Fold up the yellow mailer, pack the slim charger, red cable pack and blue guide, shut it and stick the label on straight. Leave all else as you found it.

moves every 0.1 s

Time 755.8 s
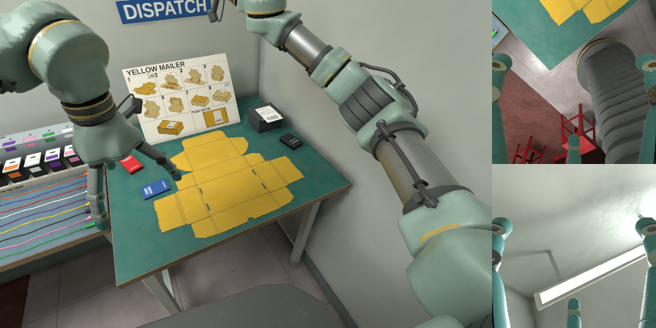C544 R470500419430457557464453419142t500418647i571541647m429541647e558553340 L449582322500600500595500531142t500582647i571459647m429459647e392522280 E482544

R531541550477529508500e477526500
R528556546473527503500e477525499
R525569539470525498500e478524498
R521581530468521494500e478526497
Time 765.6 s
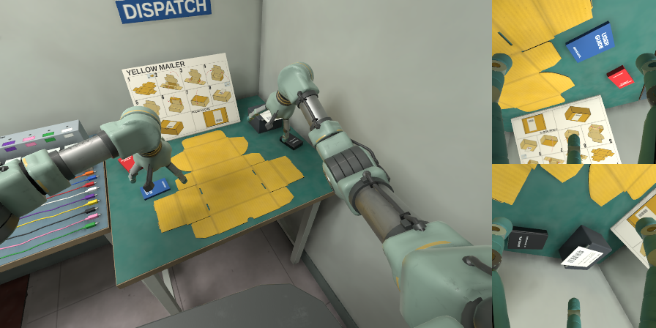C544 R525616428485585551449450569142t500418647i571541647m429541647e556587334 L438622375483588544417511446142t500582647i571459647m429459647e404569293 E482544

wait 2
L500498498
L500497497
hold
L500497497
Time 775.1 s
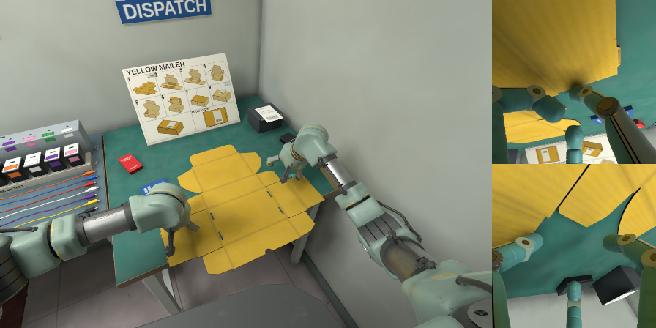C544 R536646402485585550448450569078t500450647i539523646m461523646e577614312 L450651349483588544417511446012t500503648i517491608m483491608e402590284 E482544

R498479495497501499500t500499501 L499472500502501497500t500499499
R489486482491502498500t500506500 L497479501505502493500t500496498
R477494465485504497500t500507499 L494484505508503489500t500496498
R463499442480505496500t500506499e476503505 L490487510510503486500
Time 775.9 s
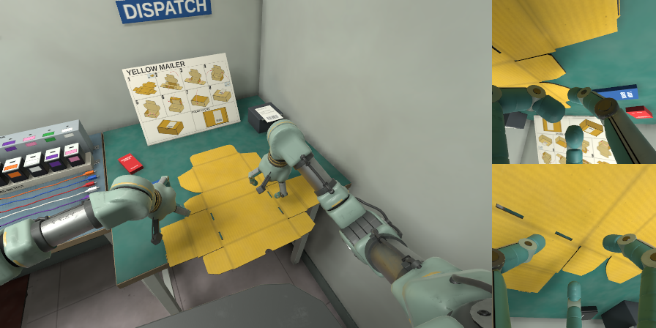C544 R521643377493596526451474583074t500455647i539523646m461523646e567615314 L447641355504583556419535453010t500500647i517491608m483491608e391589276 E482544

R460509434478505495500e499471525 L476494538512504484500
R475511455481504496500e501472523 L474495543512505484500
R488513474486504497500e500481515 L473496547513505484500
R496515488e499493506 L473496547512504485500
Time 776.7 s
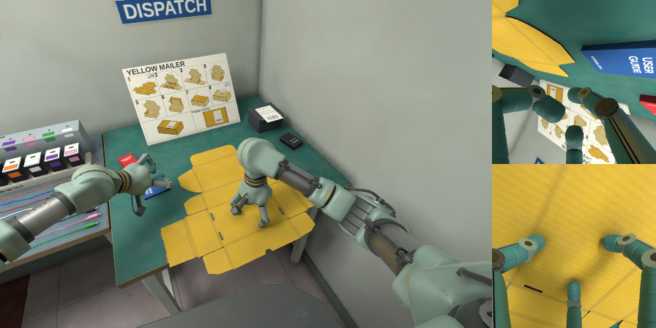C544 R508652355500600500456500590074t500455647i539522646m461522646e567609320 L433639381532562571432567472010t500500647i517491608m483491608e389589274 E482544

R501508498i500500501m500500501
L501499500
hold
hold
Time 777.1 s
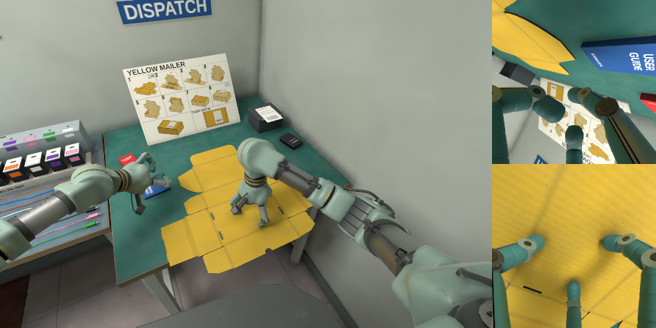C544 R508652356500600501456499590074t500454646i539522646m461522646e567609320 L432638382532562572432568472010t500500647i517491608m483491608e389589275 E482544

Ri501500501
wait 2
Ri501501502 L501499500
Rt500502501
Rm500501502
R501508498 L501499500
Rt500502500
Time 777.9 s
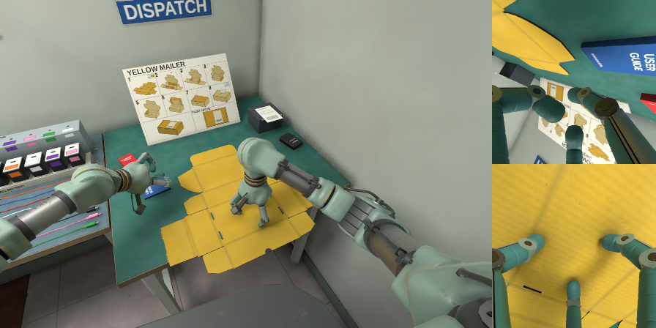C544 R508652356500600501456499590074t500454647i538522647m461522647e567609321 L432639382532562572432568472010t500500647i517491608m483491608e390589275 E482544

Ri502502501m499502501
hold
Rt500503500
R501508498500500500500 L501500501500499499500
R501507497503500502500 L501501501498498496500
R502506497506500503500i502503501 L502503502497498494500
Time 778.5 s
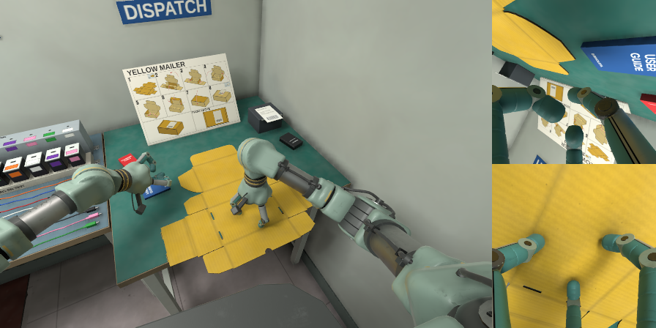C544 R508652356499600502456498590074t500454647i538522647m461522647e567609320 L432639383532562572433569471010t500500647i517491608m483491608e390589275 E482544

R502506497509500504500t500503500m499503500 L502503502496498493500
R502505497510500505500t500503500i502502500 L503503503496498492500
R502505497511500505500 L503503503496498492500
R502505497512500506500 L503503503496498492500
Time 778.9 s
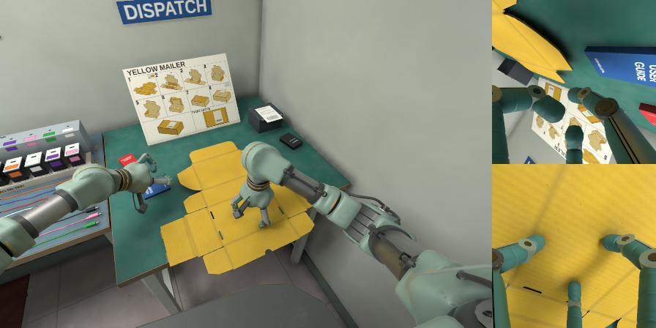C544 R508651355495599509456489589075t500455646i539523647m461524647e570612317 L433640384536562570440573467010t500500647i517491608m483491608e391590277 E482544

R501505497512500506500i502501500 L502504503496498492500
R501505497512500506500 L502504503496498492500
R501505498512500506500t500503501m500500499e508519477 L502504503496498492500
R501506498510500505500i502501500e506518479 L502503502496498493500
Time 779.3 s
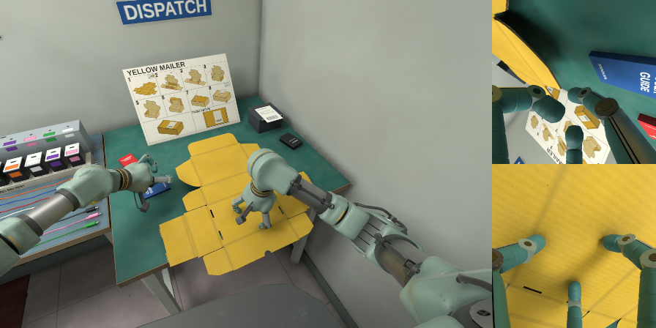C544 R508650355490597520456478587075t500455646i539523647m461524647e573616313 L433641385540561568447576463010t500500647i517491608m483491608e393591278 E482544

R501506499
Rm500499500
Rt500503501i502500500m500499501
hold
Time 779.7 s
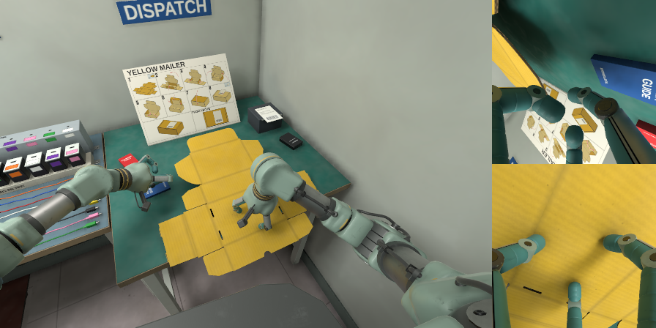C544 R508650355487596524457473586075t500455646i539523647m461524646e574618311 L434642385541561567450577460010t500500647i517491608m483491608e394591279 E482544

Rm500498501
Rt500503501i501500500
hold
Rm501498501
L500500501
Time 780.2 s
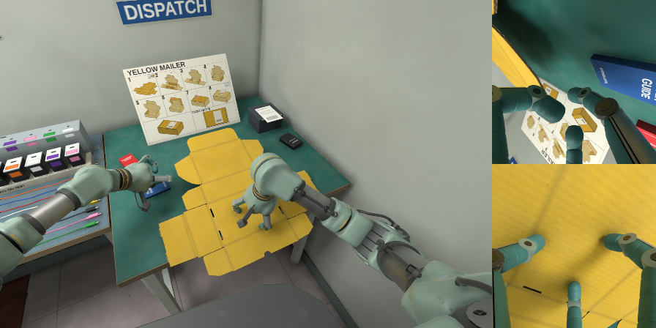C544 R509650355488596524457473586076t500455647i540523647m461523647e574618311 L434642385541561567450577460010t500500647i517491608m483491608e394591279 E482544

Ri499499500
hold
Rm501498500
Rt500504501i499500500m501497500
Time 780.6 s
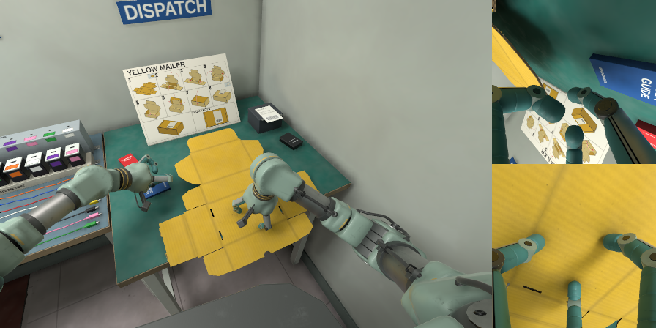C544 R509650355488596524457473586075t500455647i540522647m461523647e574618311 L434642385541561567450577460010t500500647i517491608m483491608e394591279 E482544

hold
hold
L508499503
L515498507
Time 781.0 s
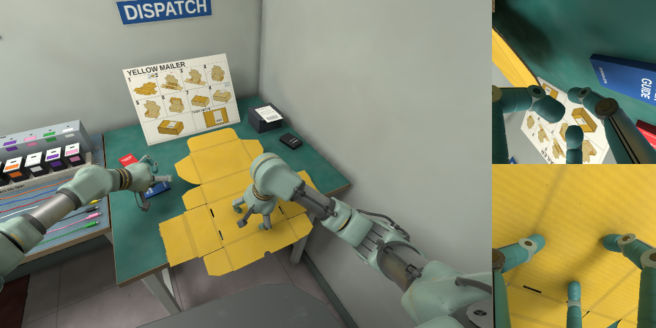C544 R509650355488596524457473586075t500455647i539523647m461523647e574617311 L434642385541561567450577460010t500500647i517491608m483491608e394591279 E482544

L523498510
L526498512
Rm501497499 L528499513
L528499513
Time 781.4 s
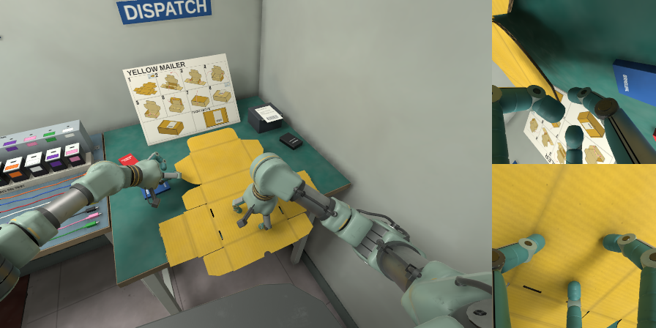C544 R508650355488596524457473586075t500454647i539523647m461523647e574617311 L441642389542561567450577460010t500500647i517491608m483491608e399591283 E482544

Rt500505500 L522499510e517496514
L516498507
R500506501 L509497503
R500503501 L505496501
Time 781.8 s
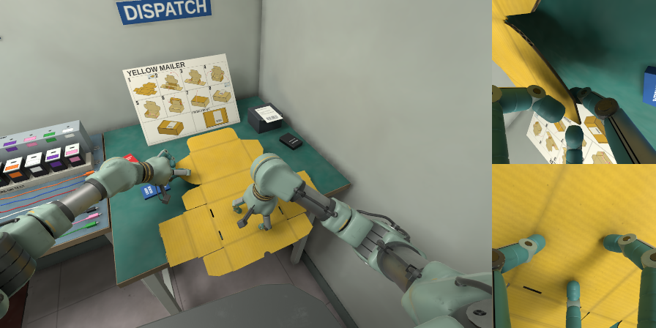C544 R508650355488596524457473586074t500455647i539523646m461521646e574618311 L447642392541561567450577460010t500500647i517491608m483491608e403590286 E482544

R500494501i500499500m500499501
R500486501
R500484500503500501500m500500501
R500487498t500499500m500502500
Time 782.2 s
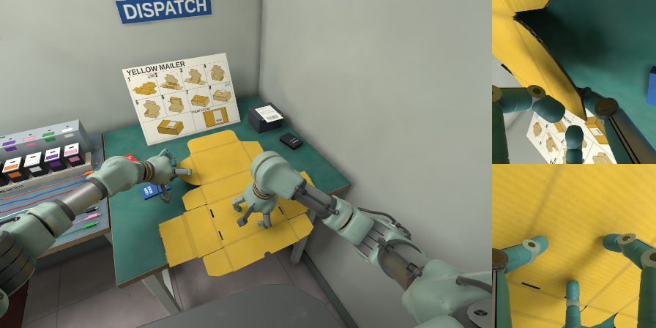C544 R508648354487596525457472586071t500459647i539523646m461521647e575616310 L448642391541562567450577460010t500500647i517491608m483491608e403590285 E482544

Rt500497500
Rt500496500
Lt500500499
L500499498
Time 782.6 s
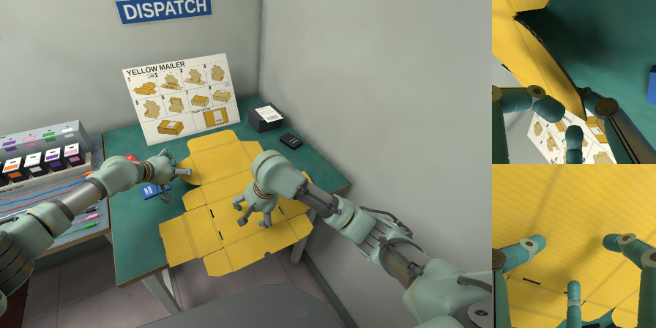C544 R509646354487596526457471585074t500455647i539523646m461522647e576616311 L447641391541562567450577460010t500500647i517491608m483491608e403590285 E482544

hold
hold
L500498497
R500499500 L500497496t500499500
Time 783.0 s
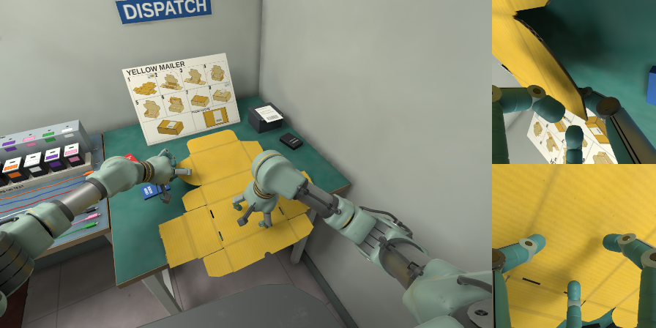C544 R509646354487596526457471585074t500455647i539523646m461522647e576616311 L447641391541562567450577460010t500500646i517491608m483491608e403590285 E482544

hold
hold
hold
hold
R499498500505501502500t500507500i494497500m506497500
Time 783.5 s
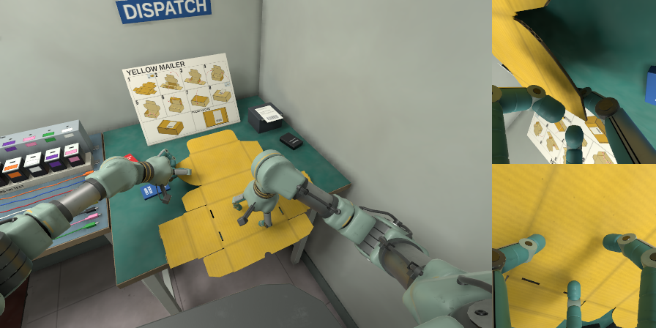C544 R509647354487596526457471585074t500455647i539523646m461522647e575616311 L447641390541562567450577460010t500500646i517491608m483491608e402590285 E482544

R498497502510501505500t500512500i490494500m510494500
R497497503515501507500t500513500i490494500m510494500
R497497504516500508500t500513500i490494500m511494500
R498498504517500508500t500513500i490494500m511494500
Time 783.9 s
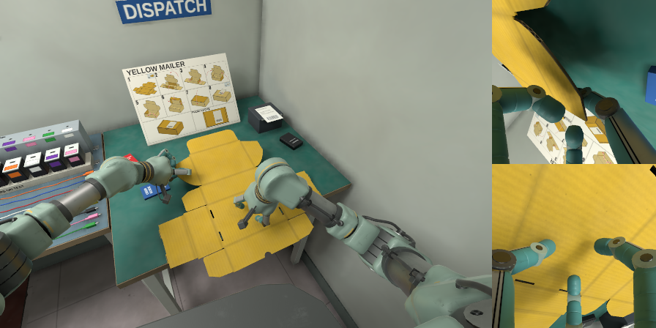C544 R508646356482591538460458582049t500469647i529516647m472516647e577620306 L447641390541562567450577460010t500500646i517491608m483491608e402590285 E482544

R498498503517500508500t500513500i490494500m511494500
R498499503517500508500t500513500i489494500m511493500 Lt500500501
R498499502518500508500t500506500i489494500m509494500
R499499501518500508500t500504500i495498500m505497500
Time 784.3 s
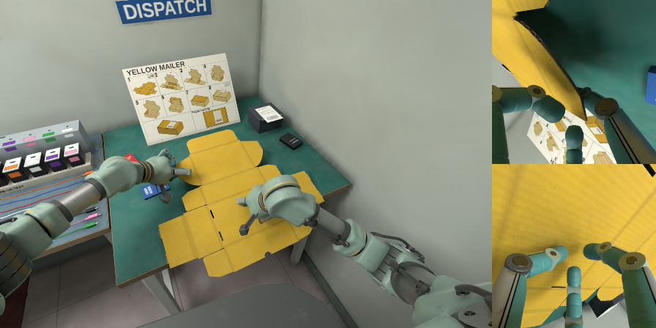C544 R507646358474581553465441572020t500484647i517510647m484509647e581624299 L447641390541562567450577460010t500500647i517491608m483491608e402590285 E482544

R499499500517500508500t500502499i495497499m504498499
R500499500515500507500t500505498i496498498m505497498 Lt500499499
R500500499512500506500t500501500i498499500m501499500
R500504499
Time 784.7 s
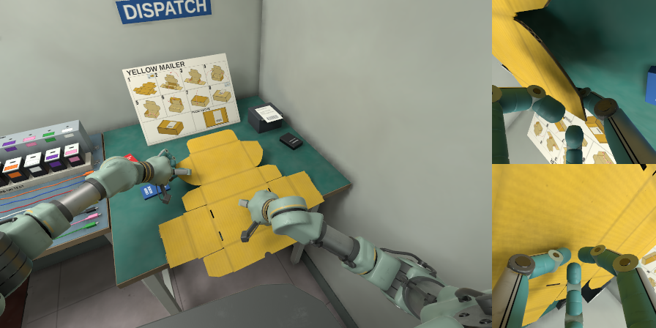C544 R506646359468568566470427561010t500488646i512507646m489506646e586626292 L447641390541562567450577460010t500500647i517491608m483491608e402590285 E482544

R499508498i500500501
R500512499t500499500
R500516499
R500517499
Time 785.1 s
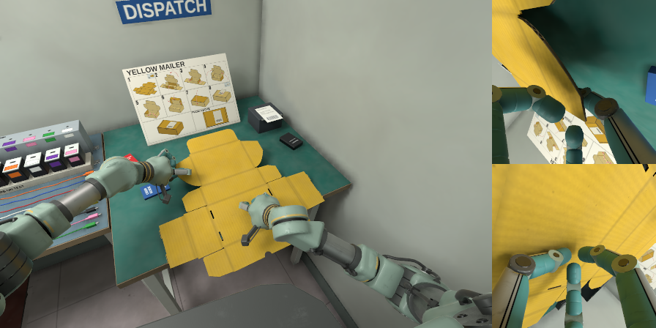C544 R506649359467566568471425559010t500489646i512507647m488507647e587627289 L447641391541562567450577460010t500500647i517491608m483491608e402590285 E482544

R500517499 Lt500500499
R500513499500500500500t500494503 L500498498
Rt500491504
Rt500488505
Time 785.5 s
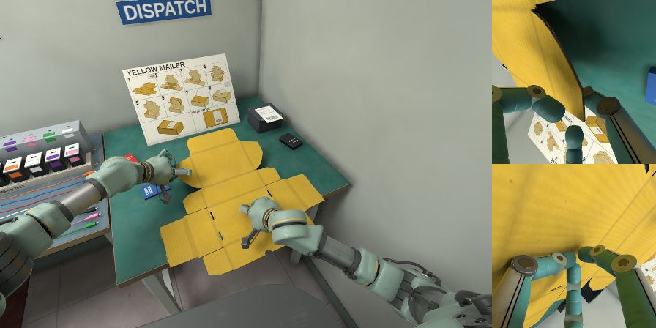C544 R506652359467565568471424559006t500494643i512507647m488507647e587628289 L447641391541561567450577460010t500501647i517491608m483491608e402590286 E482544

Rt500486506
Rt500484507 Lt500498499
Rt500482507
Rt500481508 Lt500497499
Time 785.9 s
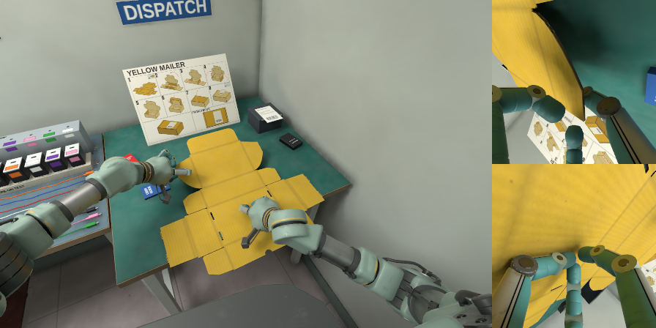C544 R506652359467566568471425559007t500494643i512507647m488507647e587628289 L447641391541562567450577460010t500501647i517491608m483491608e402590286 E482544

Rt500480508 L501494497501501502500
Rt500479508 L503479489505506507500
Rt500478508 L506464480508511513500t500497499
Rt500477508 L509454471510515515500
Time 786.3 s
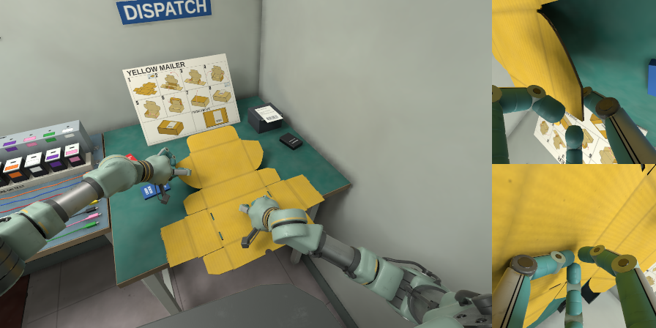C544 R506651359467566568471424559008t500492644i512507647m488507647e587628289 L448637389541561567444575465010t500501647i517491608m483491608e399588284 E482544

Rt500476507 L512453465509516514500t500496498
Rt500476507 L516455459505516509500
Rt500475507 L519460454501514503500
Rt500475507 L522466451496511496500
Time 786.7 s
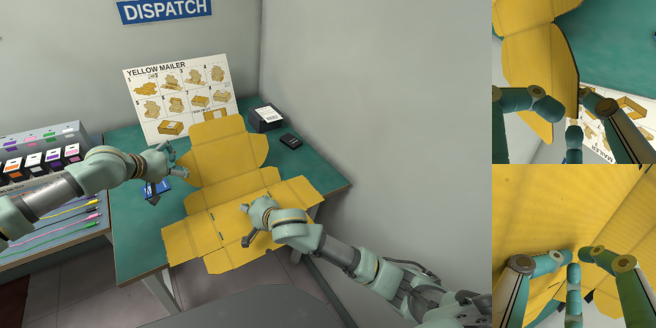C544 R506651359467565568471424559010t500489645i512507647m488507647e587628289 L452623377545562565431570481010t500500647i517491608m483491608e389580280 E482544

Rt500474507 L523474449492507491500
L524481449488502486500
Rt500474507 L524488449485498484500
Rt500473507 L524494451485496484500
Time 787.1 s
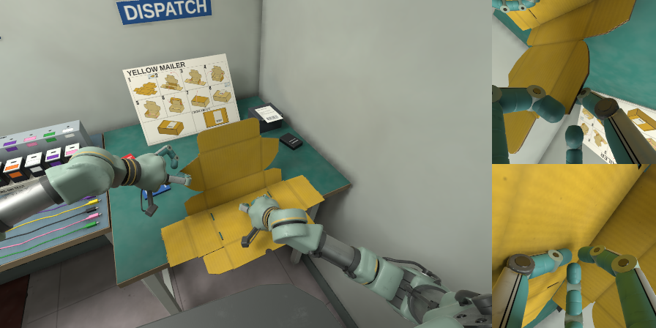C544 R506651360467565569471424558010t500489645i512507647m488507647e587628289 L460616361555562557439576477010t500499647i517491609m483491608e383578274 E482544

L524500453487495487500
Rt500473507 L523505455489495490500t500499499
L522509457492495492500
L521514459494496495500
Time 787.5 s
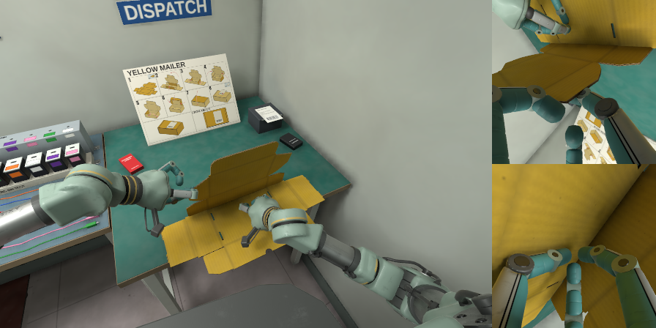C544 R506651360467565569471424558011t500488645i512507647m488507647e587628289 L466617349559561552449579465011t500498646i517491609m483491608e380581269 E482544

L519516463
L516515470498498498500t500501500
Rt500473508 L511511479499499499500
L506506489500500500500t500501501
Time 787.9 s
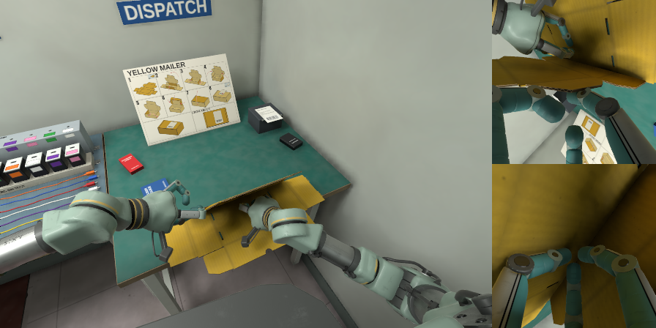C544 R506651360467565569472424558011t500488645i512507647m488507647e587628289 L472622337560561552454579460010t500499646i517491608m483491608e380587266 E482544

L499499503501501501500t500501501
L488489526502503503500
L478480549504504504500
Rt500472507 L469478567506505506500
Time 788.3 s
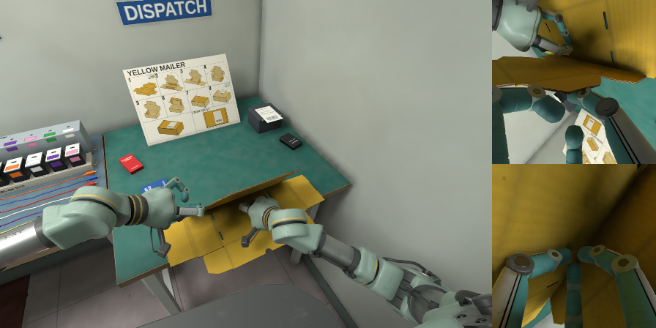C544 R506651360467564569472423558011t500488645i512507647m488507647e587628289 L471621340560562552452579462010t500499646i517491608m483491608e380584268 E482544

L465483576509505508500t500501501
L465497580512503512500
L466512577515501516500
L467525568516499517500
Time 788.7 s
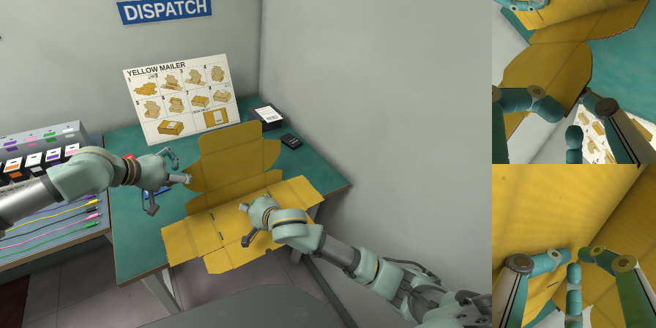C544 R506651360467564569472424558011t500488645i512507647m488507647e587628289 L459618366555562556441576473010t500500647i517491608m483491608e385577277 E482544

L467534557515497517500
L467542544511494513500
L467545533506491508500
Rt500472508 L468540521503491505500
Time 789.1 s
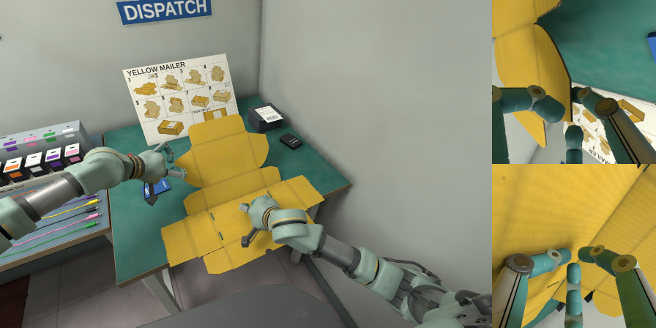C544 R506651360467565569472424558011t500488645i512507647m488507647e587628289 L449628381545562565432570480010t500500647i517491608m483491608e392583281 E482544

L468531510502492503500
L467520498
L469512491501496501500
L478506490
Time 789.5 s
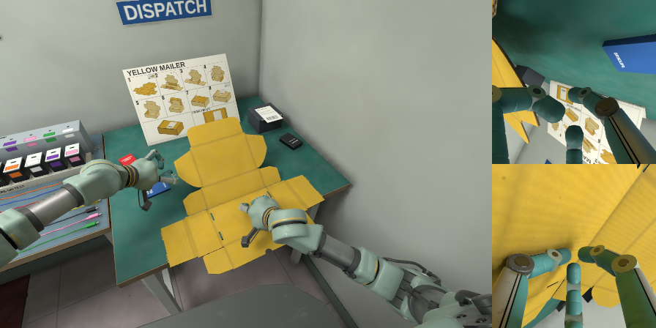C544 R506651360467564569472423558011t500488645i512507647m488507647e587628289 L437638384537561570431569476010t500500647i517491608m483491608e391587278 E482544

L489502493500499500500
hold
hold
hold
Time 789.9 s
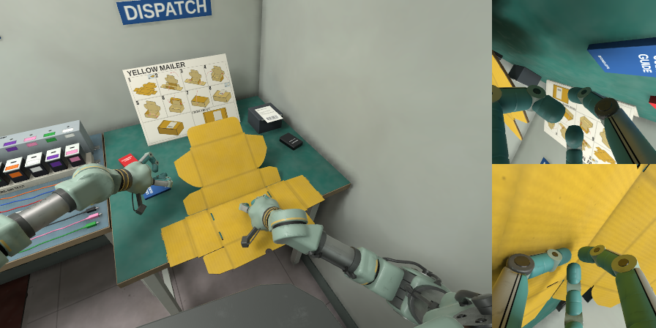C544 R506651360467564569472423558011t500488645i512507647m488507647e587628289 L434639382537561570432569475010t500500647i517491608m483491608e390587277 E482544

hold
hold
L501499501
L501500502
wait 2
L501499500
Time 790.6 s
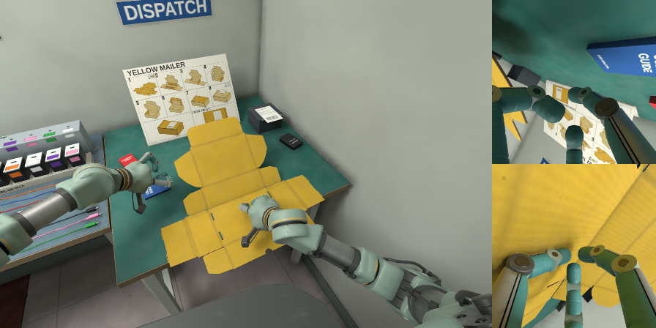C544 R506651360467564569472423558011t500488645i512507647m488507647e587628289 L434639383537561570432569475010t500500647i517491608m483491608e390587277 E482544

hold
hold
L509506480497502509500
L517513462494503518500
L525518450491504526500
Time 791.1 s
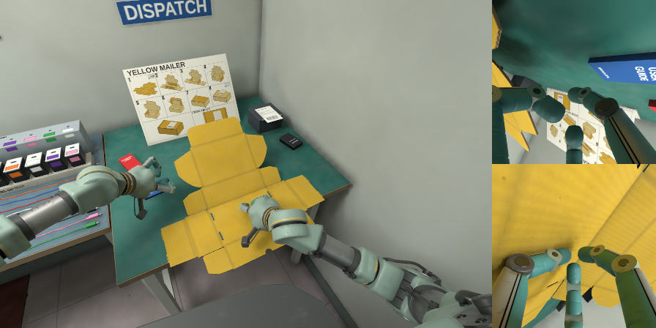C544 R506651360467564569472423558011t500488645i512507647m488507647e587628289 L436641379534566568427563475010t500500647i517491608m483491608e389587276 E482544

L526517452491503529500
Rt500473508 L527516460491503529500
Rt500473507 L526513469491503529500
L524511478492503525500
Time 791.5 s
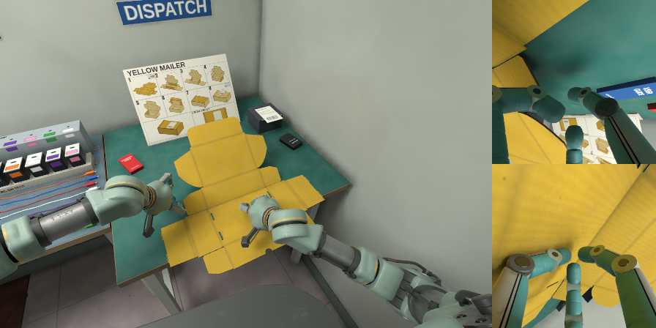C544 R506651360467564569472423558011t500488645i512507647m488507647e587628289 L445647364511580559409532473010t500500647i517491608m483491608e391587278 E482544

L524509487493502521500
L526508499
L529506509497501507500
L529502508498499505500
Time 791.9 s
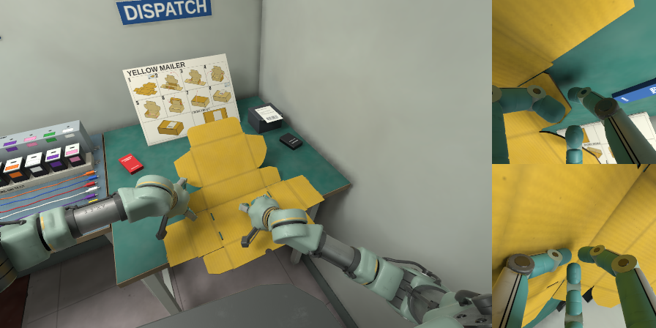C544 R506651360467565569472424558011t500488645i512507647m488507647e587628289 L452650363500584554405517473010t500500647i517491608m483491608e400587285 E482544

L526495501497497505500
L524485488495495508500
L523476480494494509500t500499499
L524475478495495508500e520481519
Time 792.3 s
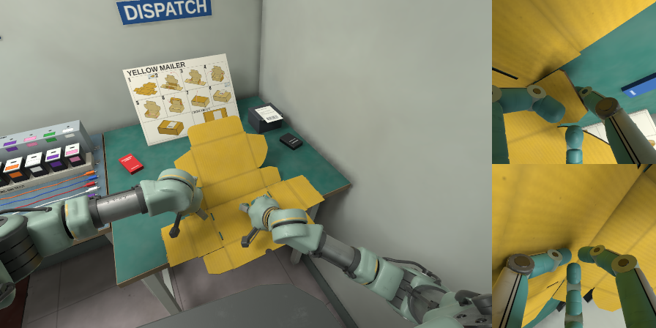C544 R506651360467565569472424558011t500488645i512507647m488507647e587628289 L460646360490586550406508468010t500501647i517491608m483491608e407585291 E482544

L523479482
L522484489t500498499
Rt500472508 L521487495
L523489501
